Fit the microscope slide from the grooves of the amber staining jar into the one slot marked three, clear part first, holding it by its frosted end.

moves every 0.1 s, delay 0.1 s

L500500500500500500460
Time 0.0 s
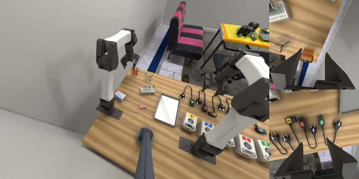C555 R622631331500600501409499541075 L487631391501600500408501540075

L503501503501496500460
L508501509503491500460
L517502518506486500462
L526504529508482499500
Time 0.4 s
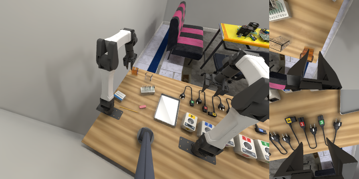C555 R622631331500600501409499541075 L488631392501600501407501538021

L532506536510480498500
L534509539511480498500
L528510532509484498500
L519510521
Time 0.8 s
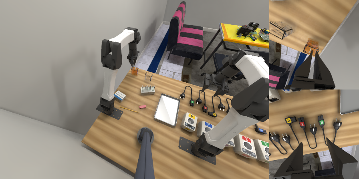C555 R622631331500600501409499541075 L496632401502599510403500523011

L510508511
L505505505502495500500
hold
hold
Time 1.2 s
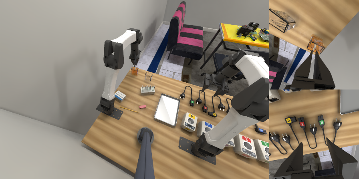C555 R622631331500600501409499541075 L500634405502599513401500517011

L501503503501500501500
L500502505503506501500
L499502507504512502500
L499505508505517503500
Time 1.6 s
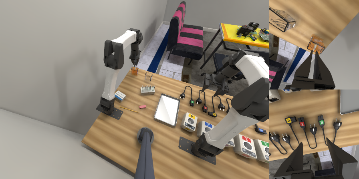C555 R622631331500600501409499541075 L500635405502599514401500517011

L500507509506520504500
L501509507505518503500
L501510505505515503500
L501510504503509501500
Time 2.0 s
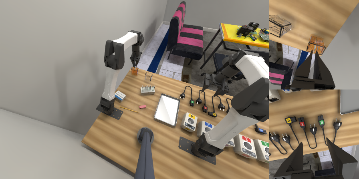C555 R622631331500600501409499541075 L500637406501599516405496532011

L500508502
L500506502502502500500
L499503501501501500500
hold
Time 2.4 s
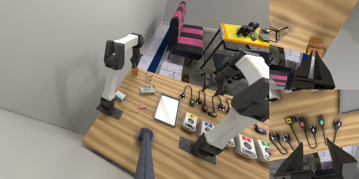C555 R622631331500600501409499541075 L500641405501599516407495537011

hold
L500499501
hold
hold
L500499501501501500489
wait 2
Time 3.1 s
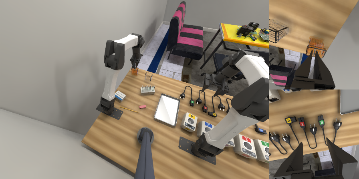C555 R622631331500600501409499541075 L500641405501599517407495537001

hold
L499497499500501501500
L496493494497501502500
L494486490495500503500
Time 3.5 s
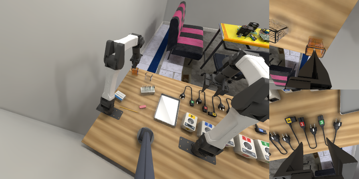C555 R622631331500600501409499541075 L500641405501599517407495537000

L493478487494500504500
L493473487
L494469488
L495466490497499502500
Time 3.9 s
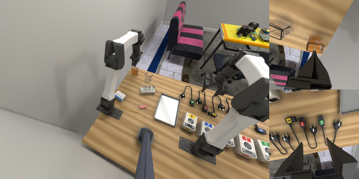C555 R622631331500600501409499541075 L500634405500599516407494537000

L498465492500497500500
L505468488502493498500
L515474479503490498500
L524480467503487498500
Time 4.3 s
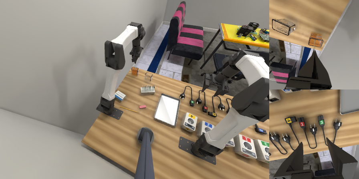C555 R622631331500600501409499541075 L501624404501598518407495535000

L531488457501484498500
L534495451500483499500
L537499449499482499500
L539500449500482499500
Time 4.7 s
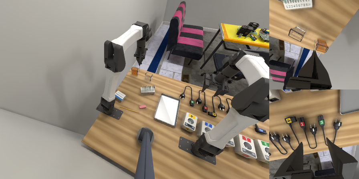C555 R622631331500600501409499541075 L510621390501598518404496527000

L538499450501483498500
L535499453501483498500
L532499457502484498500
L528500463502486498500
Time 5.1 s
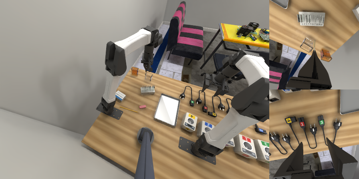C555 R622631331500600501409499541075 L521621374500599517401497516000

L523501468502488498500
L517501476
L512500484501494498500
L508499492
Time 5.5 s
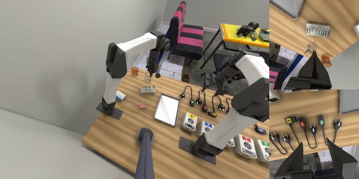C555 R622631331500600501409499541075 L528621364500599517400498508000

hold
hold
hold
L508499498501496498500
L514501494500494496500
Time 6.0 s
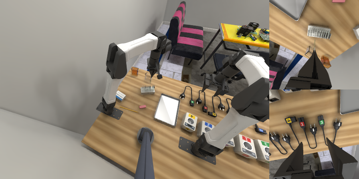C555 R622631331500600501409499541075 L529621362500599517400499506000

L518507491500493494500
L519514489501493493500
L515521488
L512523490501496495500
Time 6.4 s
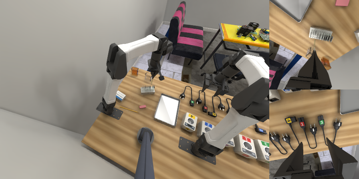C555 R622631331500600501409499541075 L532623360501599517400501503000

L509522493501498496500
L506520496500498498500
L503515498500499499500
L502509498
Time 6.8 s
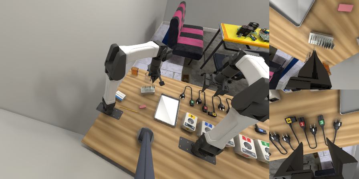C555 R622631331500600501409499541075 L533630356501599516400501501000

L501505499500499499500
hold
hold
hold
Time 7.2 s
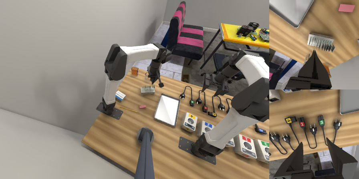C555 R622631331500600501409499541075 L532633356501599516400501500000

L502501498500500499500
L502502497
L502502497
L502501498500500499500
hold
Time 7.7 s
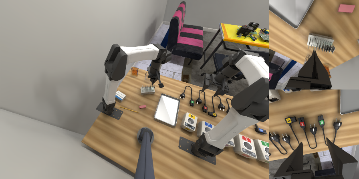C555 R622631331500600501409499541075 L532634355500599516400500501000

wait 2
L501505499499500501500
L500510498498500503500
L499511498
hold
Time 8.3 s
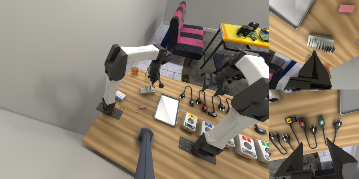C555 R622631331500600501409499541075 L533635355500599515400500501000

L500505499499499501500
hold
hold
L503502502501500498500
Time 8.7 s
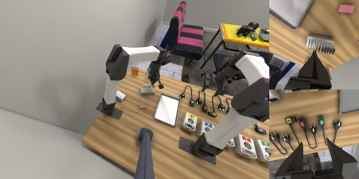C555 R622631331500600501409499541075 L532637355498599514400498501000

L505503505504501497500
L505506505504502496500
L505508504
L504510503503501497500
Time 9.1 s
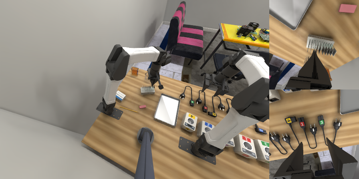C555 R622631331500600501409499541075 L532638355499599515400498501000

L503512502502500498500
L502510502502499499500
L501508501501499499500
hold
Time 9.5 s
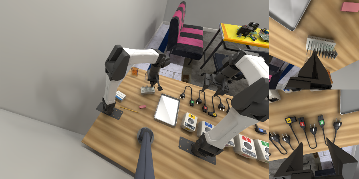C555 R622631331500600501409499541075 L532641355499599516400499502000

L501504501501499500500
hold
hold
L502503502501499500510
L502503502501499500507
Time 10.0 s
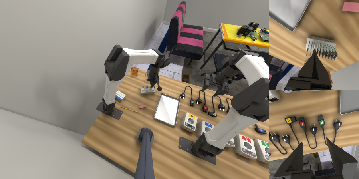C555 R622631331500600501409499541075 L532642355500599516400500502000

hold
hold
L498499500500499501500
L493493497499499503500
L489484495498499504500
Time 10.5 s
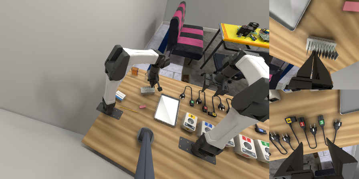C555 R622631331500600501409499541075 L533642355500599517400500502004

L488474494498499505500
L490468494498499504540
L494467496499499503540
L496473497499499502540
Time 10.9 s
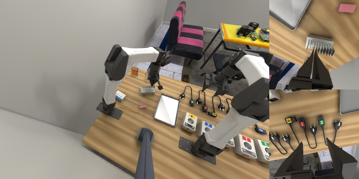C555 R622631331500600501409499541075 L532636354499599516400498502006

L499480499500499501540
L500488500500499500529
hold
hold
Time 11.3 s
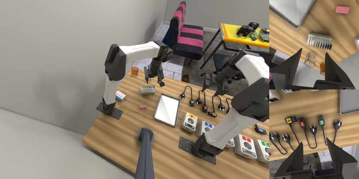C555 R622631331500600501409499541075 L532629354499599516400499501075

L499500499500500501500
hold
hold
hold
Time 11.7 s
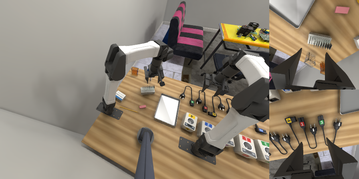C555 R622631331500600501409499541075 L532628354500599516400499502075

hold
hold
hold
hold
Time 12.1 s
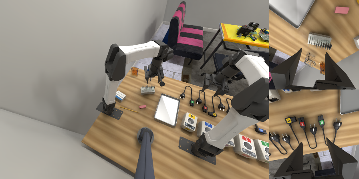C555 R622631331500600501409499541075 L532628354499599516400499502075

done
